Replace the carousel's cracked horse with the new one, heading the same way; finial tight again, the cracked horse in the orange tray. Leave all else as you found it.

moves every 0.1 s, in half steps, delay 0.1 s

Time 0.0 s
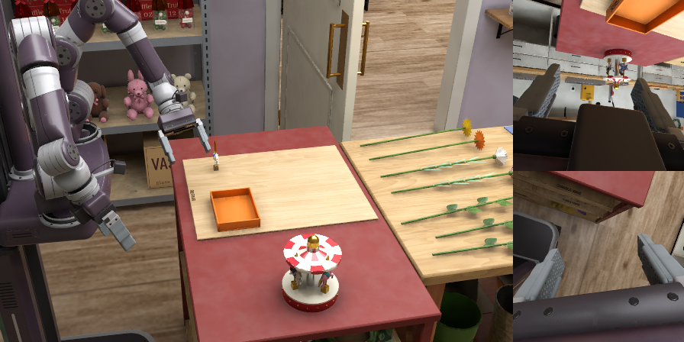C533 R428720520540591504561477424094e384624567 L457728618539564434589492545094e399632654

hold
R500496500 L500496500
R500488500e500488500 L500488500e500488500
R498476500e500474500 L498476502e502476500
R498464500e500464498 L498466502e502464500
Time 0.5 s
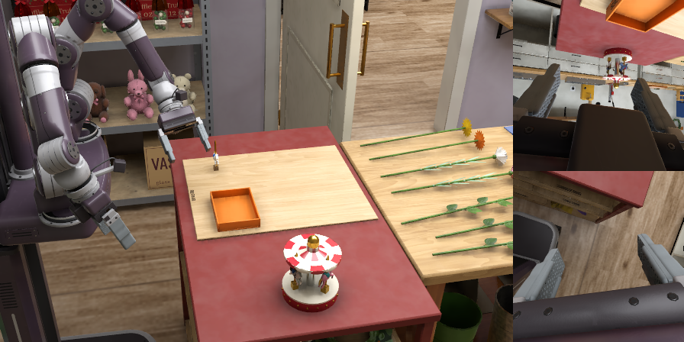C533 R428718520540591504561477424094e384623567 L457726618539564434589492545094e398631654

R500456502e498460502 L500456500e498458500
R500448502e496460508 L500448500e492454500
R498448500e498460508 L498448502e492456500
R498454500e500460502 L498456502e498458500
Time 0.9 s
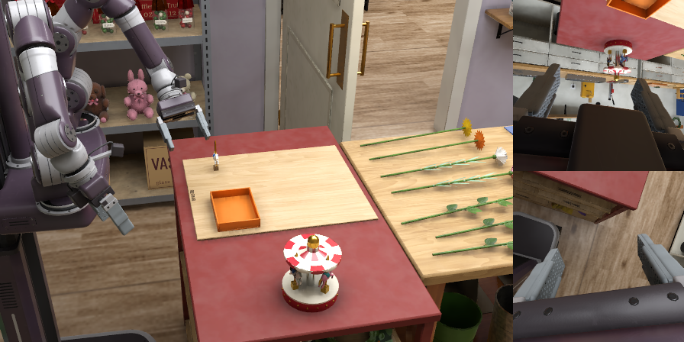C533 R428708520540591504560477424094e383615568 L457716618539564434589492545094e397622654

R500458502e500458498 L500458500e500460500
R500458502e500458498 L500458500e500458500
R500458500e500458498 L500458500e500458500
R500460500e502458498 L500460500e502460500
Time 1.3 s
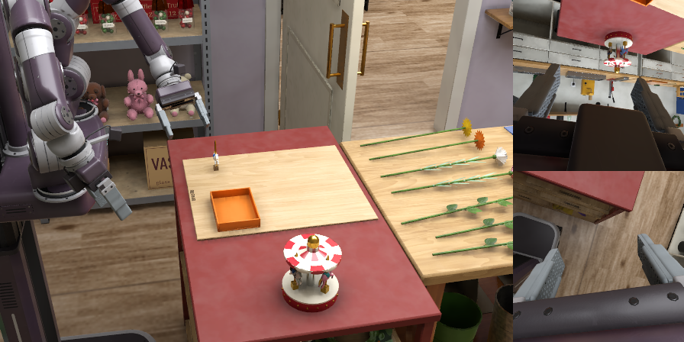C533 R428699520540591504561477424094e383606569 L457707618539564434589492545094e397613654

R498460500e500458498 L500460500e502460500
R498458500e500458500 L500458502e500458500
R500458502e500460500 L500458502e500458500
R500460502e500460500 L498458500e502458500
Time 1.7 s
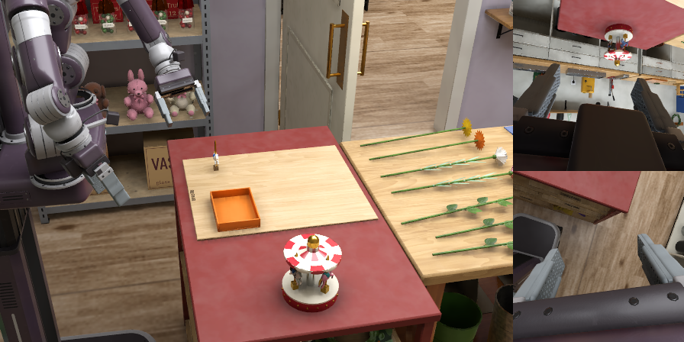C533 R428690520540591504560477424094e383597568 L457698618539564434589492545094e397604654

R500458500e500460500 L498458500e500458500
R500456500e500458500 L500458500e500460500
R498458502e500458500 L500460500e500460500
R498458500e500458500 L500458502e500458500
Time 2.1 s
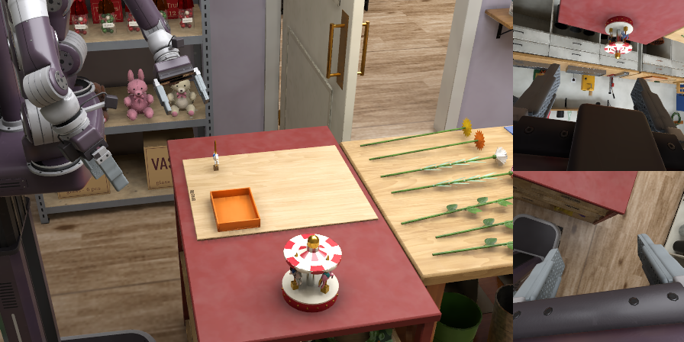C533 R428681520540591504561477424094e383588568 L457689618539564434589492545094e397595654

R500462500e502458496 L498460502e502460500
R500472502e504458490 L498470500e510464500
R500482502e504472492 L500482500e510476500
R500492500
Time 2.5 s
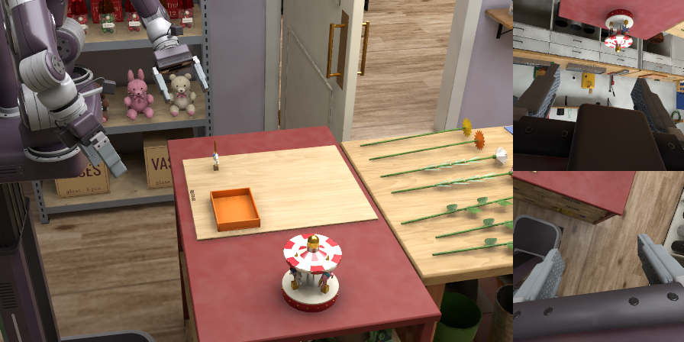C533 R428673520540591504561477424094e384578567 L457682618539564434589492545094e398586654

hold
hold
hold
hold
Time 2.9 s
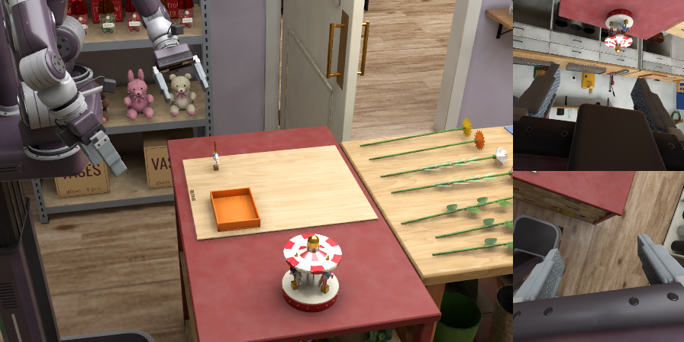C533 R428673520540591504561477424094e384577567 L457682618539564434589492545094e399585654

B501496500
B502488500
B505477500
B507465500
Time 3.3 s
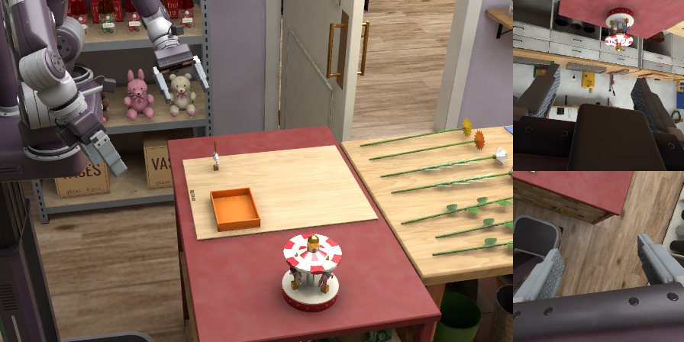C533 R428673518540591504560477424094e385577565 L458681617539564434589492545094e399585652

B509456501
B510448501
B511442500
B512438500
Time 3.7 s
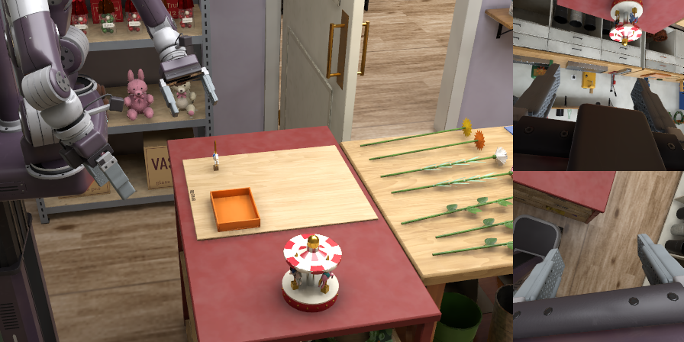C533 R436673498540591504561477424094e391577547 L465681596539564434589492545094e406585634

B513436501
B513437501
B512441501
B511445500
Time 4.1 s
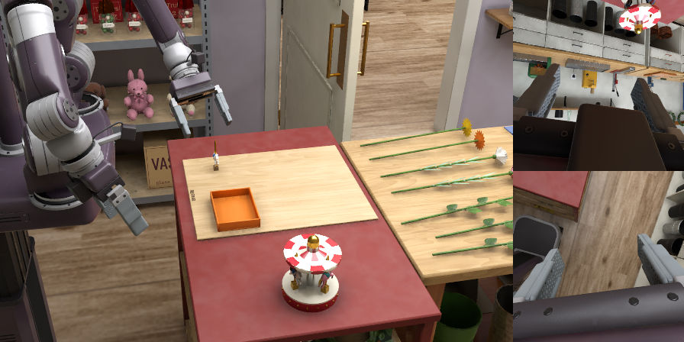C533 R446673471540591505561477424094e401577522 L475681570539564434589492545094e415585609

B509452500
B508460501
B506470501
B504481500
